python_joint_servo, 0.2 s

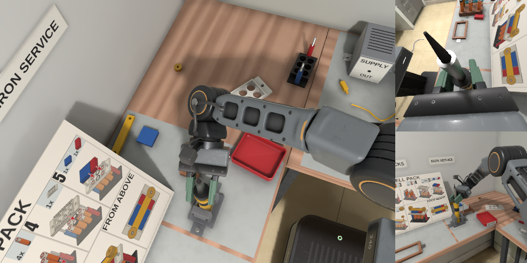R joints 16 46 72 -127 -97 -127, 574 12 174, -16 87 -47, 98 18 -1, 33. Torso joints 521. Camera 480 141 828, 21 -36 -91, -94 -34 -8
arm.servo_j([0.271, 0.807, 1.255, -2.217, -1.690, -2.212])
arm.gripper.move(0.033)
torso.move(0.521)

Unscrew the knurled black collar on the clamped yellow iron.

arm.servo_j([0.257, 0.847, 1.180, -2.253, -1.764, -2.223])
arm.gripper.move(0.048)
